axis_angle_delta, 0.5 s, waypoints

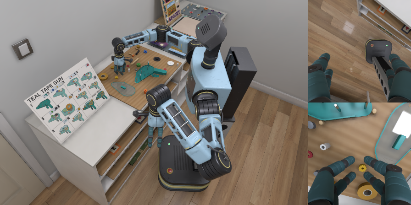R 538 -310 66, 0 1 -100, 16 99 1, 16, tips 19 -17 131, 19 16 131, -19 16 131, -19 -16 131. L 302 330 297, 0 0 -100, 0 -100 0, 112, tips 19 66 131, 19 -66 131, -19 -66 131, -19 66 131. Base. Camera 340 848 1064, -3 -66 -75, -100 -2 6

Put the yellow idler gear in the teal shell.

right position: 1.2 1.1 0.3; rotation: -0.01 0.00 1.00 52.8; gripper: 1.6; thumb: 0.0 0.1 -0.1; index: 0.0 0.0 0.0; middle: 0.0 0.0 0.0; ring: 0.0 0.0 0.0
left position: 0.0 0.0 0.0
base: 0.0 0.0 0.0
